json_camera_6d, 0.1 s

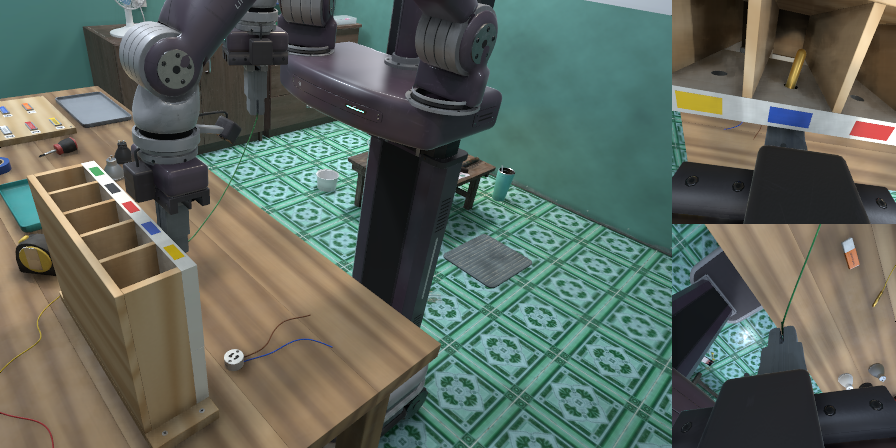R -136 -200 797, -9 84 53, -92 14 -36, 2. L -201 25 589, -12 85 51, -67 -45 59, 0. Base. Camera 564, 9 -84 -54
{"right": {"position": [-0.136, -0.200, 0.797], "rotation": [0.379, 0.524, -0.763, -0.922, 0.137, -0.364], "gripper": 0.002}, "left": {"position": [-0.201, 0.025, 0.589], "rotation": [-0.732, 0.277, -0.623, -0.672, -0.449, 0.589], "gripper": 0.000}, "base": [0.000, 0.000, 0.000]}

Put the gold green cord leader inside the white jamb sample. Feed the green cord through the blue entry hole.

{"right": {"position": [-0.136, -0.200, 0.797], "rotation": [0.378, 0.524, -0.763, -0.922, 0.136, -0.363], "gripper": 0.005}, "left": {"position": [-0.204, 0.026, 0.586], "rotation": [-0.732, 0.275, -0.624, -0.671, -0.449, 0.589], "gripper": 0.000}, "base": [0.000, 0.000, 0.000]}
